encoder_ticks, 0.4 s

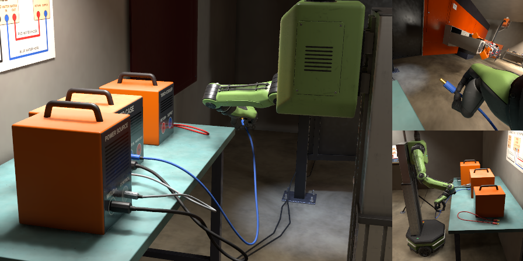R joints 11 51 59 -103 136, 290 -700 46, -6 -42 -91, -89 -38 23, 0, tips 18 35 106, 19 53 109, 7 45 63, -10 43 56. Torso joints 774. Base. Camera 37 1274 588, 21 -94 -27, -98 -22 1
2178,2629,2724,878,3596,0,18,35,106,19,53,109,7,45,63,-10,43,56,774,0,0,2048

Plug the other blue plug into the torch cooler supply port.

2177,2628,2726,875,3596,0,19,42,103,21,46,104,7,45,63,-10,43,56,774,-1,0,2049
